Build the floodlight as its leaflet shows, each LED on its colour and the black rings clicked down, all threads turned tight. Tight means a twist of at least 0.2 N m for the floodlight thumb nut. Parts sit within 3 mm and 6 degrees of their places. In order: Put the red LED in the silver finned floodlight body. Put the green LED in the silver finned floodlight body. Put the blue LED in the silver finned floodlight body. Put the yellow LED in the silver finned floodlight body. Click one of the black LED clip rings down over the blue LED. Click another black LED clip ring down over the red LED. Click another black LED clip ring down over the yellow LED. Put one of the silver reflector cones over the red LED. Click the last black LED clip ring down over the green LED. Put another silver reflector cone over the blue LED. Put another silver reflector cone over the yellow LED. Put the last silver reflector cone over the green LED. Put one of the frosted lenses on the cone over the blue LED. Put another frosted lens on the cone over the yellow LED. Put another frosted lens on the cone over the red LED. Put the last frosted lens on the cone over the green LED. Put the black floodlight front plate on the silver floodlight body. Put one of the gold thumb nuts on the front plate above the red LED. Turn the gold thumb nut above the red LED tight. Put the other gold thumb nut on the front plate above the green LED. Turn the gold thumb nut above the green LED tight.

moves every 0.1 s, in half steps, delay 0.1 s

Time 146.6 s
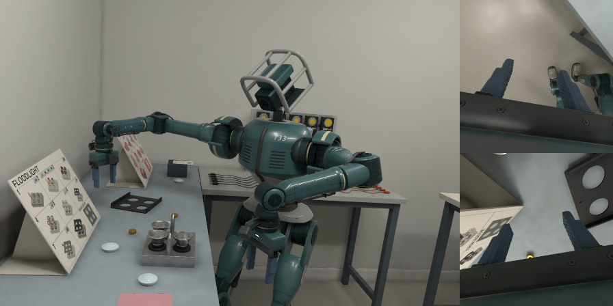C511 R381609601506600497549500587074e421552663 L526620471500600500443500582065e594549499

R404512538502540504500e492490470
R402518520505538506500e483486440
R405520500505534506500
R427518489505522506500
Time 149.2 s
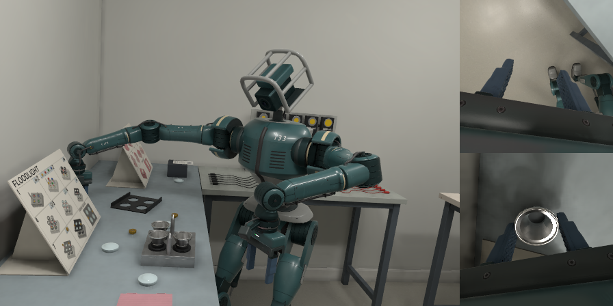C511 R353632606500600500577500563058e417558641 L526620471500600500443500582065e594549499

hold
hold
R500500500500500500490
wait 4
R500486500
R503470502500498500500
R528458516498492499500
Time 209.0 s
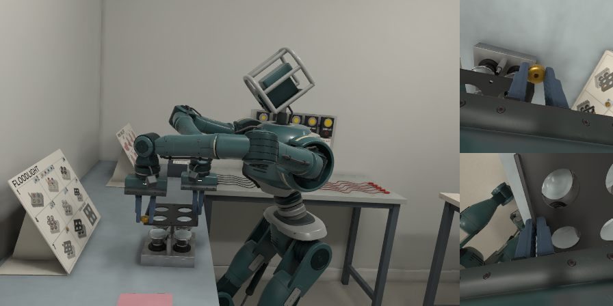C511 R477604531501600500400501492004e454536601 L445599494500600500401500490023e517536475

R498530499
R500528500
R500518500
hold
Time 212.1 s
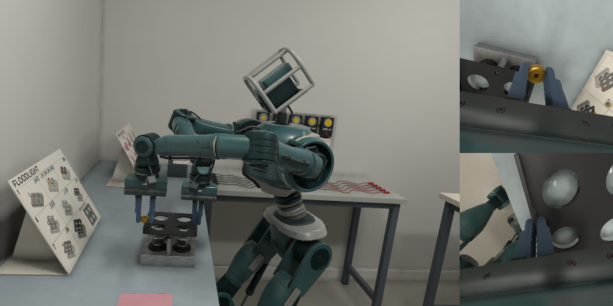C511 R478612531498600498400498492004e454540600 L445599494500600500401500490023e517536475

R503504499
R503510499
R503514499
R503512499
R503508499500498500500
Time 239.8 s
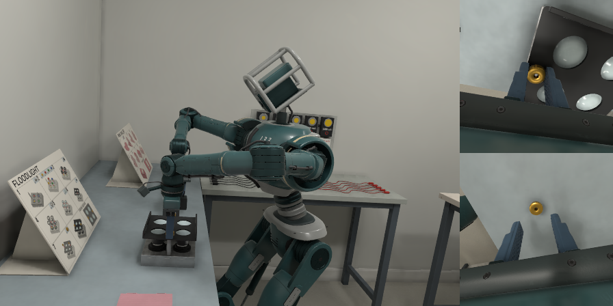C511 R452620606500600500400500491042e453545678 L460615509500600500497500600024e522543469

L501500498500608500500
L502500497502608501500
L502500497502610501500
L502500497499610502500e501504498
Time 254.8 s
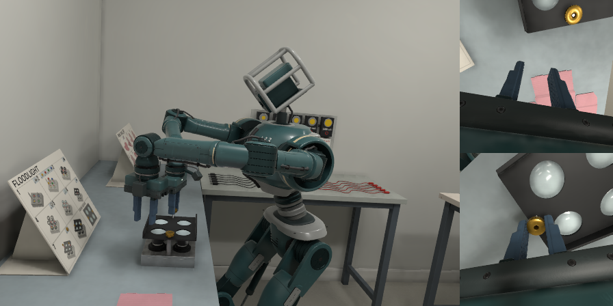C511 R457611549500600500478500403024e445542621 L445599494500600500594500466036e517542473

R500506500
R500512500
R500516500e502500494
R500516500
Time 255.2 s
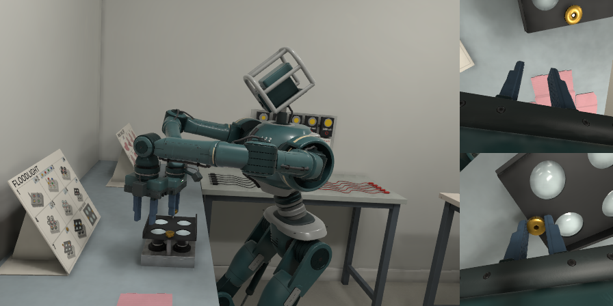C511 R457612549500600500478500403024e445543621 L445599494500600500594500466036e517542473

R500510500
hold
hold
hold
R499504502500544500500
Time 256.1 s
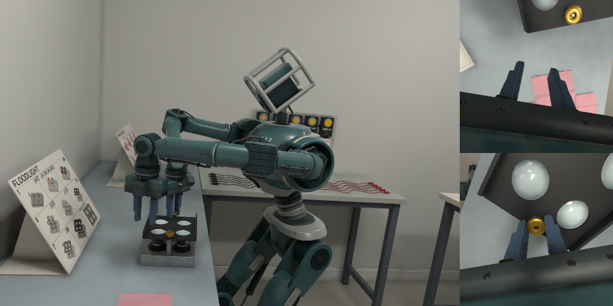C511 R457614549500600500434500425024e445542621 L445599494500600500594500466036e517542473

R499504502501612498500
R499504502501612498500e505482496
R499504502501614498500
R499504502503612499500
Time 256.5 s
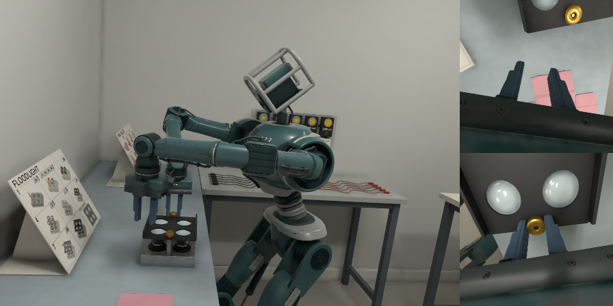C511 R457614549500600499400500494024e446539620 L445599494500600500594500466036e517542473

R499504502501612498500
R499504502501612498500
R499504502501612498500
R499504502501612498500
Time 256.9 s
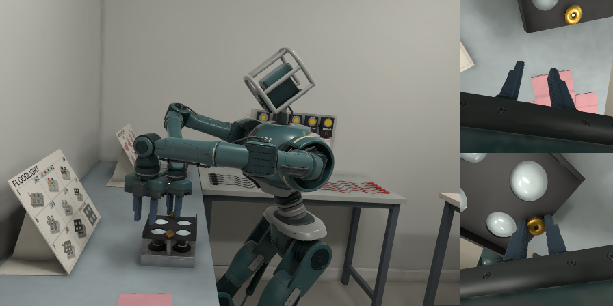C511 R457614549500600500426500567024e447536619 L445599494500600500594500466036e517542473

R499504502501612498500
R499504502503612499500e510478490
R499504502503612499500
R499504502501612498500
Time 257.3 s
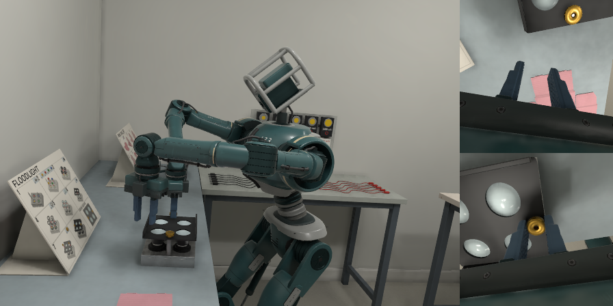C511 R457614549500600499497501600024e448532618 L445599494500600500594500466036e517542473

R499504502501614498500
R499504502503614499500
R499504502503604499500
R499504502501568498500
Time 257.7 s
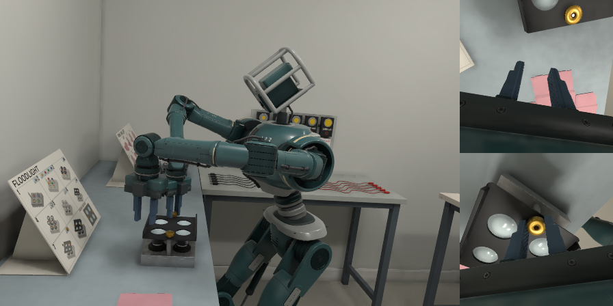C511 R457614548500600499569501572024e450528616 L445599494500600500594500466036e517542473

hold
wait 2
R500500500500500500500
hold
hold
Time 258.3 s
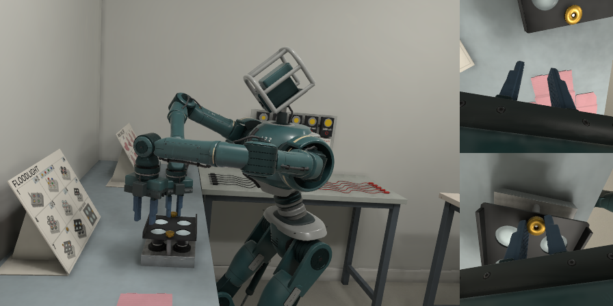C511 R457614548500600499588501548024e451526616 L445599494500600500594500466036e517542473

hold
R500500500500500500510
R500500500500500500508
hold
hold
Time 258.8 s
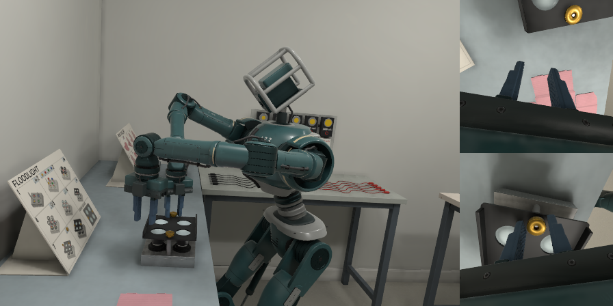C511 R457614549500600499588501548032e451526616 L445599494500600500594500466036e517542473

R500500500501484498500
R499502502501444498500
R499504502500408500500
R499502502499394502500
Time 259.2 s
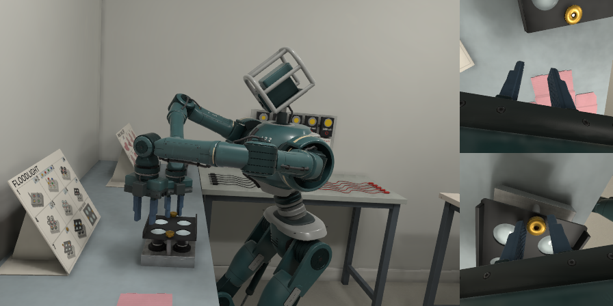C511 R457614549500600500578500562032e450527616 L445599494500600500594500466036e517542473

R500500500499392502500
R500500500499390502500
R500500500500390500500
R500500500500390500500
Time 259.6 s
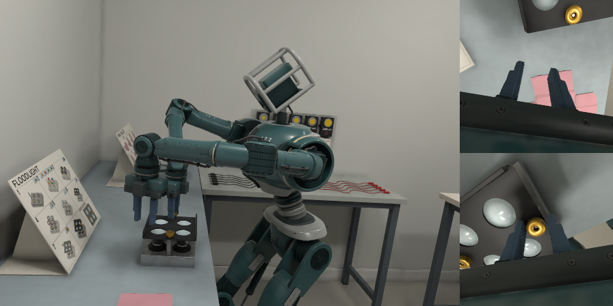C511 R457614549500600500512500599032e448532618 L445599494500600500594500466036e517542473

R500500500500392500500e495512504
R500500500499392502500
R500500500499390502500
R500500500498390499500
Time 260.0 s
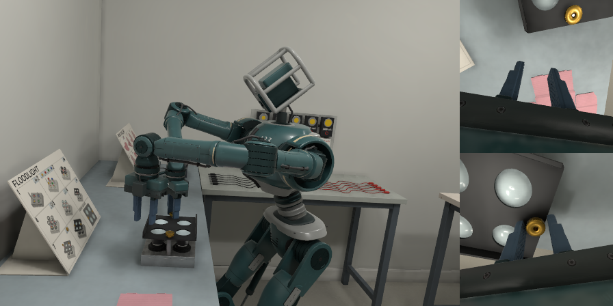C511 R457614549500600500439500579032e447536619 L445599494500600500594500466036e517542473

R500498500498390499500
R500498500499390502500
R500500500499392502500e498508503
R500500500500392500500
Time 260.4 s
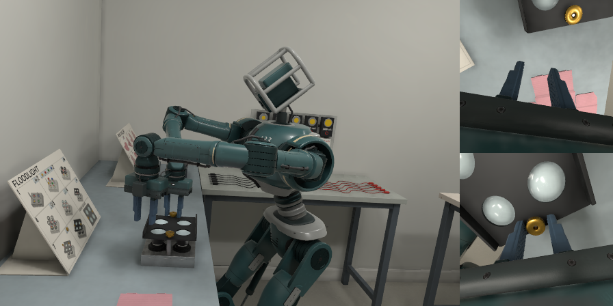C511 R457614549500600500401500512032e445539620 L445599494500600500594500466036e517542473

R500500500500390500500
R500500500500390500500
R500500500499392502500
R500498500497392501500e498506503
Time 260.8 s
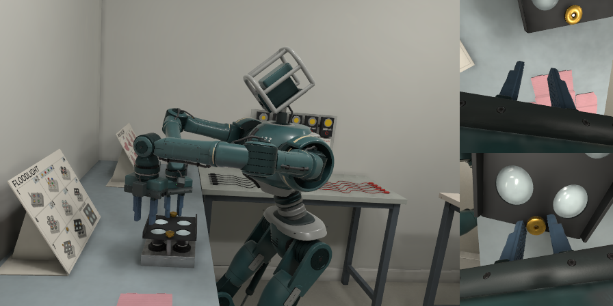C511 R457614549500600500421500438032e445542620 L445599494500600500594500466036e517542473

R502500501500390500500
R500500500500390500500
R500500500500392500500
R500500500500392500500
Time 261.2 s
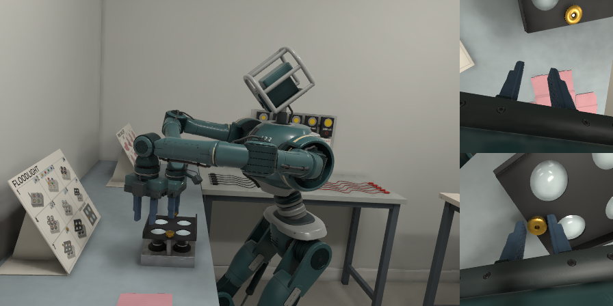C511 R457614549500600500488500401032e444544621 L445599494500600500594500466036e517542473

R500500500500390500500
R500500500497390501500e499506502
R500500500497390501500
R500500500499390502500
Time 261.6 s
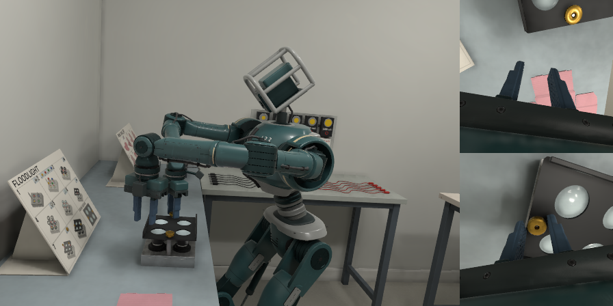C511 R457614549500600500561500421032e444546621 L445599494500600500594500466036e517542473

R500500500500408500500
R500500500500448500500
R500500500500482500500
hold
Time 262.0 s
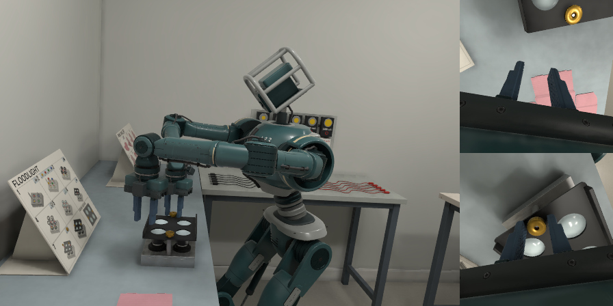C511 R457614549500600500596500471032e444548622 L445599494500600500594500466036e517542473

R500500500500500500489
hold
hold
hold
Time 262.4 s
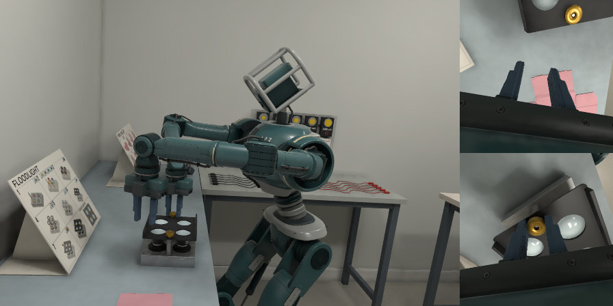C511 R457614549500600500596500473025e444548622 L445599494500600500594500466036e517542473

R499500502500518500500
R500500500500558500496
R499500502502592501500e502486497
R499500502503606499500
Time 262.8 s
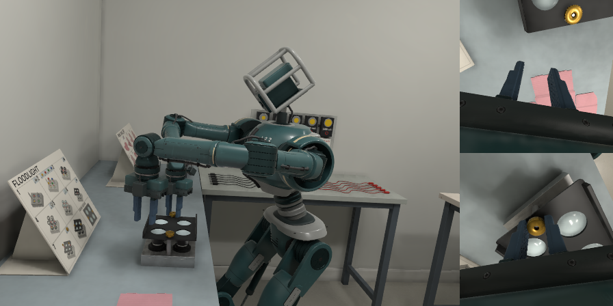C511 R457614549500600500590500456025e444547622 L445599494500600500594500466036e517542473

R497500501501608498500
R497500501501610498500
R497500501502610501500
R497500501502610501500e503484499
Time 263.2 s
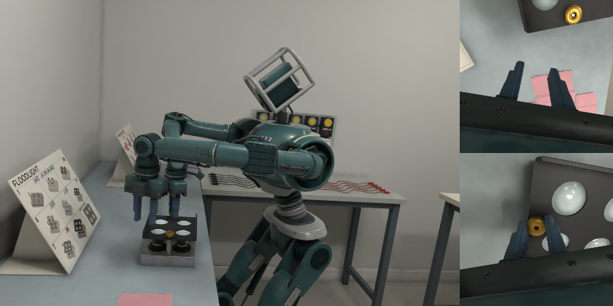C511 R457614549501600500534500406025e444545621 L445599494500600500594500466036e517542473

R499500502502610501500
R499500502501610498500
R499500502501610498500
R499500502503610499500
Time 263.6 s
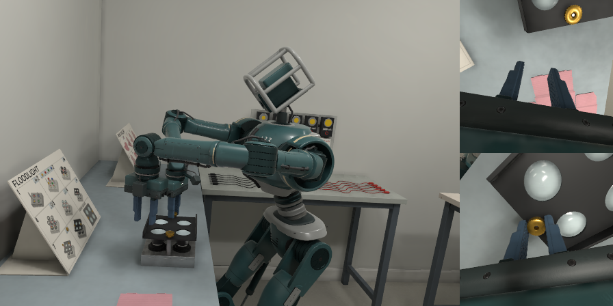C511 R457614548500600500457500410025e445543621 L445599494500600500594500466036e517542473

R498500503503608499500
R498500503503608499500e505482496
R499500502503610499500
R499500502502610501500
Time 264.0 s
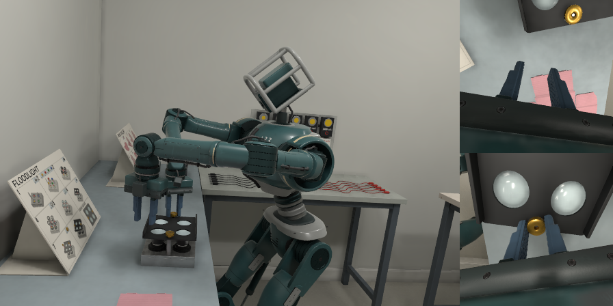C511 R457614548500600500406500466025e445541620 L445599494500600500594500466036e517542473

R499500502500610500500
R499500502501610498500
R501500503503610499500
R501500503503608499500
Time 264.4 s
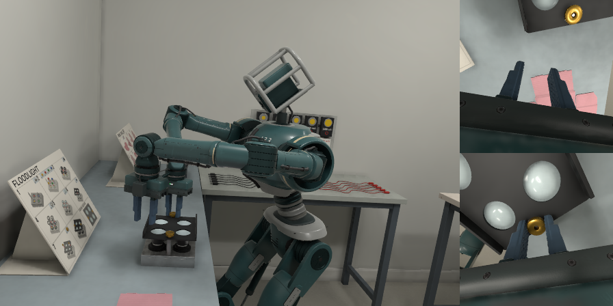C511 R457614548500600499410500543025e446538620 L445599494500600500594500466036e517542473

R501500503503608499500e507478497
R501500503503610499500
R501500503503610499500
R501500503503610499500
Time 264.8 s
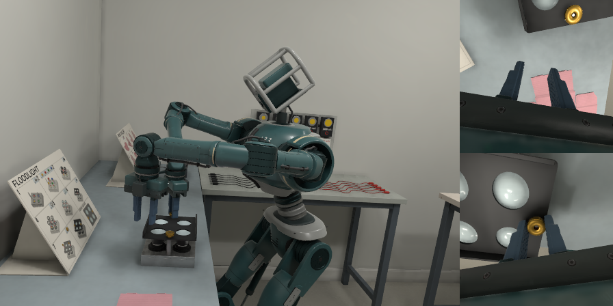C511 R457614549500600500466500594025e447534619 L445599494500600500594500466036e517542473

R501500503501610498500
R501502503501610498500
R502502501503608499500
R500502500503608499500e515472486
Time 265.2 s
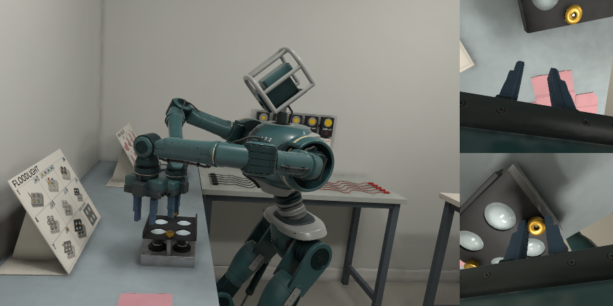C511 R457614549500600499543501590025e449531618 L445599494500600500594500466036e517542473

R500502500503594499500
R500502500500554500500
hold
hold
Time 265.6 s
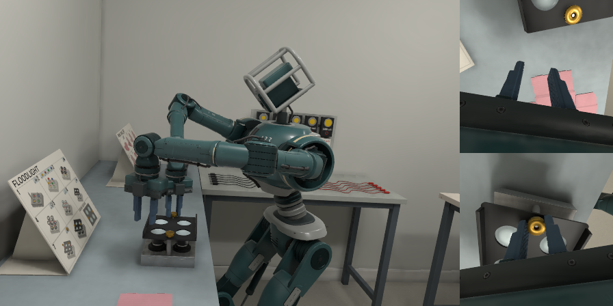C511 R457614549500600500587500549025e451526616 L445599494500600500594500466036e517542473

R500500500500498500510
R500500500500498500507
hold
R500500500500500500500
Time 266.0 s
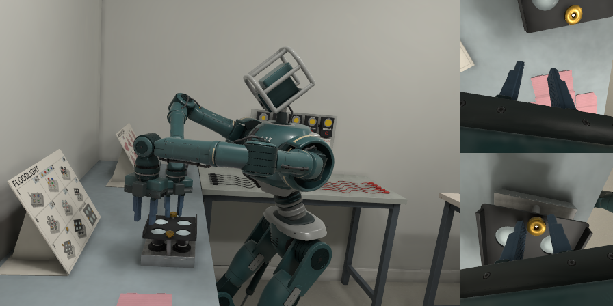C511 R457614549500600500588500548032e451526616 L445599494500600500594500466036e517542473

R500500500500498500500
R500500500500464500500
R500500500500422500500
R500500500500398500500
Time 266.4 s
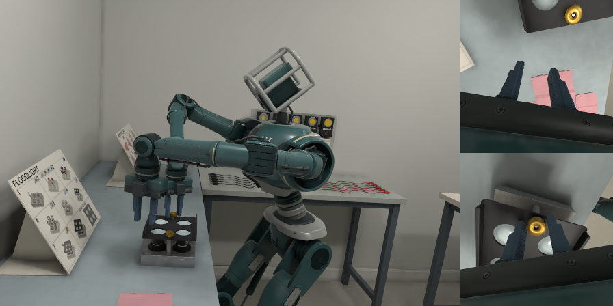C511 R457614549500600500578500562032e451527616 L445599494500600500594500466036e517542473

R500500500499392502500
R500500500499390502500
R500500500500390500500
R500500500500392500500
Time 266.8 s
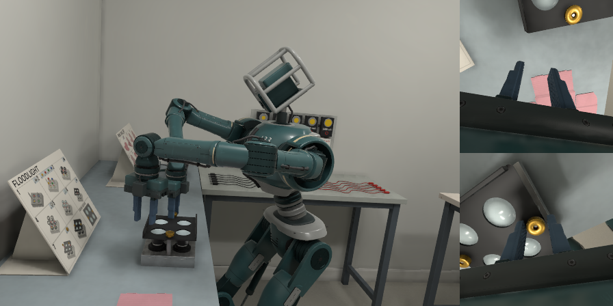C511 R457614549500600500512500599032e448532618 L445599494500600500594500466036e517542473

R500500500498392499500
R500500500498390499500
R500500500499390502500e497508505
R500500500499390502500
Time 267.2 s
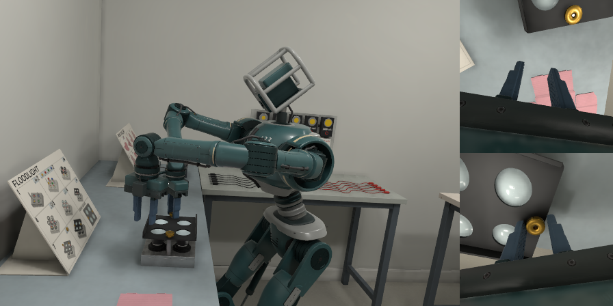C511 R457614549501600500438500579032e446536619 L445599494500600500594500466036e517542473

R500500500499390502500
R500500500500392500500
R500500500500392500500
R500500500500392500500
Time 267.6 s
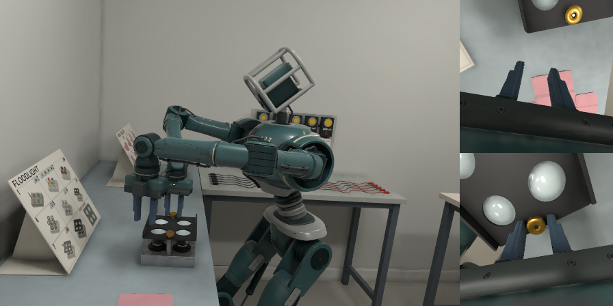C511 R457614549500600500401500512032e446539620 L445599494500600500594500466036e517542473

R500500500498392499500
R500500500497390501500e498508503
R500500500499390502500
R500500500499390502500
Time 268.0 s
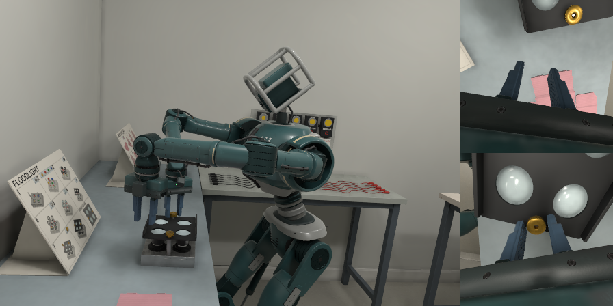C511 R457614549500600500421500439032e445542621 L445599494500600500594500466036e517542473

R500500500500390500500
R500500500500392500500
R500500500500392500500e499506502
R500500500500390500500
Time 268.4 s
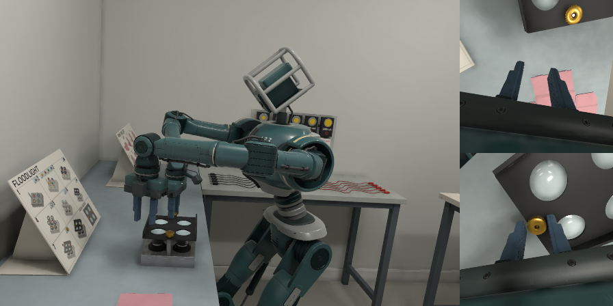C511 R457614549500600500487500401032e444544621 L445599494500600500594500466036e517542473

R500500500500390500500
R500500500498390499500
R500500500497390501500
R500500500499392502500e499504502
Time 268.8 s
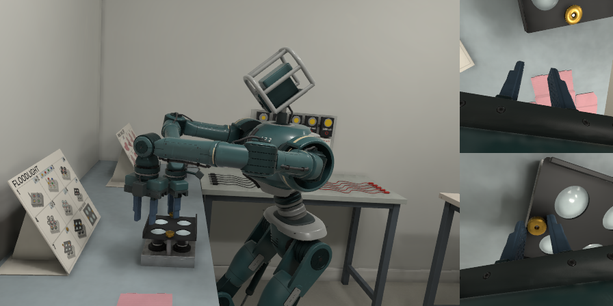C511 R457614549500600500562500421032e444546621 L445599494500600500594500466036e517542473

R500500500499394502500
R500500500500426500500
R500502500500468500500
hold
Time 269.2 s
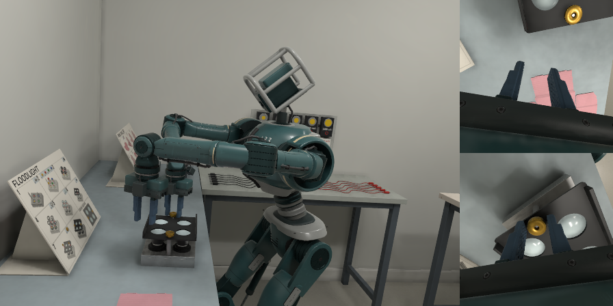C511 R457614549500600500596500471032e444547622 L445599494500600500594500466036e517542473

R500500500500500500490
hold
hold
hold
